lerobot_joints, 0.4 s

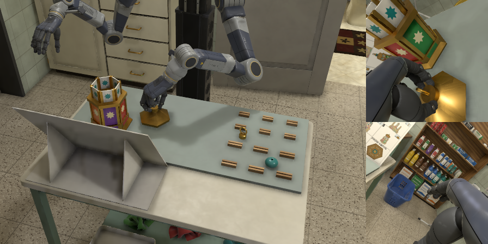R joints 96 32 -44 113 66 -79 -29, 421 -431 1004, 42 4 -90, 90 9 43, 96, tips 15 -12 123, 21 106 124, 4 106 125, -13 107 122, -28 104 102. L joints 34 46 -61 96 54 -78 -15, 496 58 906, 0 -1 -100, -56 83 -1, 23, tips 15 -29 124, 25 -67 125, 5 -67 124, -10 -40 61, -21 -40 55. Torso joints 570. Base. Camera 1598 582 1813, -73 -27 -63, -35 94 1
{"right_j1.pos": 95.6, "right_j2.pos": 31.9, "right_j3.pos": -44.5, "right_j4.pos": 112.6, "right_j5.pos": 65.7, "right_j6.pos": -79.3, "right_j7.pos": -28.9, "right_grip.pos": 100, "right_thumb_x.pos": 15.0, "right_thumb_y.pos": -12.0, "right_thumb_z.pos": 123.1, "right_index_x.pos": 21.1, "right_index_y.pos": 105.6, "right_index_z.pos": 124.2, "right_middle_x.pos": 4.0, "right_middle_y.pos": 106.3, "right_middle_z.pos": 125.3, "right_ring_x.pos": -12.5, "right_ring_y.pos": 106.7, "right_ring_z.pos": 121.6, "right_little_x.pos": -28.1, "right_little_y.pos": 104.4, "right_little_z.pos": 102.2, "left_j1.pos": 34.3, "left_j2.pos": 46.1, "left_j3.pos": -61.4, "left_j4.pos": 95.8, "left_j5.pos": 54.1, "left_j6.pos": -78.1, "left_j7.pos": -15.2, "left_grip.pos": 24, "left_thumb_x.pos": 15.0, "left_thumb_y.pos": -29.3, "left_thumb_z.pos": 123.6, "left_index_x.pos": 24.8, "left_index_y.pos": -66.9, "left_index_z.pos": 125.0, "left_middle_x.pos": 5.2, "left_middle_y.pos": -66.9, "left_middle_z.pos": 124.0, "left_ring_x.pos": -9.9, "left_ring_y.pos": -40.2, "left_ring_z.pos": 61.2, "left_little_x.pos": -20.8, "left_little_y.pos": -40.2, "left_little_z.pos": 55.3, "t1.pos": 569.9, "forward.pos": 0.0, "left.pos": 0.0, "turn_left.pos": 0.0}

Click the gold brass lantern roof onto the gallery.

{"right_j1.pos": 95.7, "right_j2.pos": 31.9, "right_j3.pos": -44.4, "right_j4.pos": 112.7, "right_j5.pos": 65.8, "right_j6.pos": -79.3, "right_j7.pos": -28.9, "right_grip.pos": 100, "right_thumb_x.pos": 14.9, "right_thumb_y.pos": -12.0, "right_thumb_z.pos": 123.1, "right_index_x.pos": 21.1, "right_index_y.pos": 105.6, "right_index_z.pos": 124.3, "right_middle_x.pos": 3.9, "right_middle_y.pos": 106.3, "right_middle_z.pos": 125.3, "right_ring_x.pos": -12.6, "right_ring_y.pos": 106.7, "right_ring_z.pos": 121.6, "right_little_x.pos": -28.2, "right_little_y.pos": 104.3, "right_little_z.pos": 102.2, "left_j1.pos": 33.9, "left_j2.pos": 47.1, "left_j3.pos": -60.7, "left_j4.pos": 96.3, "left_j5.pos": 54.7, "left_j6.pos": -79.3, "left_j7.pos": -14.4, "left_grip.pos": 9, "left_thumb_x.pos": 16.4, "left_thumb_y.pos": -45.9, "left_thumb_z.pos": 118.7, "left_index_x.pos": 22.3, "left_index_y.pos": -56.9, "left_index_z.pos": 122.5, "left_middle_x.pos": 6.3, "left_middle_y.pos": -59.4, "left_middle_z.pos": 121.7, "left_ring_x.pos": -9.9, "left_ring_y.pos": -41.2, "left_ring_z.pos": 57.5, "left_little_x.pos": -21.2, "left_little_y.pos": -41.0, "left_little_z.pos": 52.0, "t1.pos": 569.9, "forward.pos": -0.2, "left.pos": 0.1, "turn_left.pos": 0.0}
